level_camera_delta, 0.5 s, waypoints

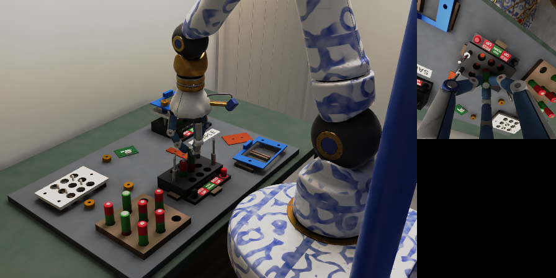R -31 521 899, 0 100 0, -61 0 -79, 11, tips 0 -15 146, 11 6 146, -11 6 145. Base. Camera 630, 1 48 88, 100 -2 0

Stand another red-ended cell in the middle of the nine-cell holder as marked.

R500513500500501500489t500518490i476486482m524486483 B500500500
